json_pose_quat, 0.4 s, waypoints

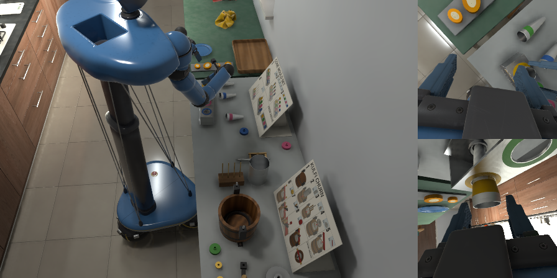R 543 82 121, -7 71 -70, -100 -9 0, 58. L 555 216 226, 42 0 -91, 0 -100 0, 94. Base. Camera -688 -1220 1587, 46 48 -75, 72 -69 0
{"right": {"position": [0.543, 0.082, 0.121], "rotation": [0.261, -0.679, 0.622, 0.288], "gripper": 0.058}, "left": {"position": [0.555, 0.216, 0.226], "rotation": [0.000, 0.976, 0.001, 0.217], "gripper": 0.094}, "base": [0.000, 0.000, 0.000]}

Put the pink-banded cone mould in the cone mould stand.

{"right": {"position": [0.528, 0.038, 0.147], "rotation": [0.221, -0.741, 0.592, 0.227], "gripper": 0.063}, "left": {"position": [0.554, 0.216, 0.227]}}
